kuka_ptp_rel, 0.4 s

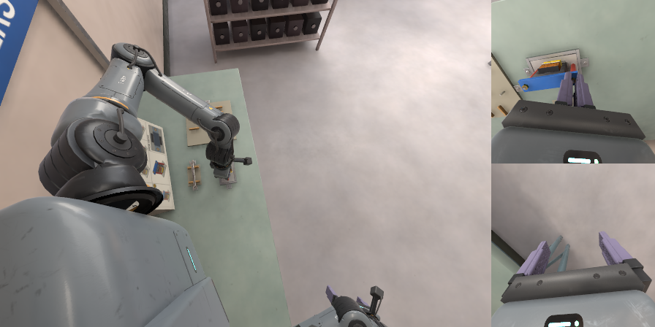R joints -4 -6 5 106 59 -94 72, 398 -280 52, 18 15 -97, 68 -73 1, 94. L joints 30 71 -69 132 -72 -36 -78, 230 302 95, 0 0 -100, -62 -78 0, 10. Torso joints 526. Base. Head 62 69. Camera 186 49 833, 17 32 -93, 88 -47 0

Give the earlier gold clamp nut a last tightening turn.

L: PTP_REL {A1 0.00, A2 -0.03, A3 0.01, A4 0.00, A5 -0.02, A6 0.00, A7 -0.24}
L: GRIP(21.6)
